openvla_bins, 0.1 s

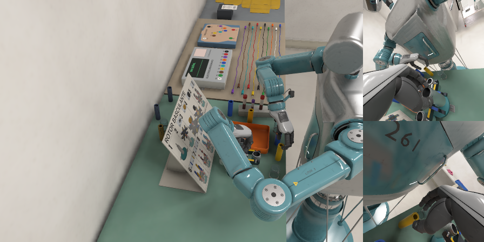R 401 81 1214, 7 75 65, 22 63 -75, 37, tips 15 21 125, 24 73 126, 6 73 126. L 210 104 1086, 10 73 68, -83 43 -35, 23, tips 15 -27 124, 24 -65 125, 6 -65 125. Base. Camera 1020, -6 -73 -68

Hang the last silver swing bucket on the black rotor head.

128 128 128 128 128 128 99 128 128 128 128 128 128 128 128 128 128 130 130 128 128 128 23 128 128 128 128 128 128 128 128 128 128 128 128
